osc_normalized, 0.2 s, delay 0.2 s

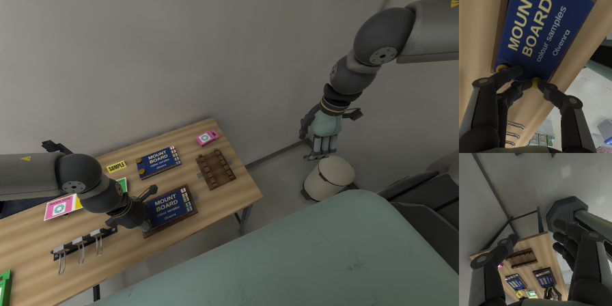R 332 -378 229, 0 0 -100, -98 18 0, 60, tips 0 -39 145, 23 38 146, 0 38 146, -23 38 146. L 355 179 55, 0 0 -100, -92 -39 0, 7, tips 0 12 145, 23 -29 147, 0 -13 146, -23 -29 146. Base. Head -22 55. Camera 117 -29 657, 53 -21 -82, -37 -93 0

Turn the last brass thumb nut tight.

[0.000, 0.000, 0.000, 0.000, 0.000, 0.000, 0.05, 0.000, 0.000, 0.000, 0.000, 0.000, 0.000, 0.000, 0.000, 0.000, 0.000, 0.000, 0.000, 0.000, 0.000, 0.000, 0.000, 0.000, 0.000, 0.87, 0.000, -0.010, -0.002, 0.000, 0.000, 0.000, 0.000, 0.000, 0.000, 0.000, 0.000, 0.000, 0.000, 0.000, 0.000, 0.000, 0.000]
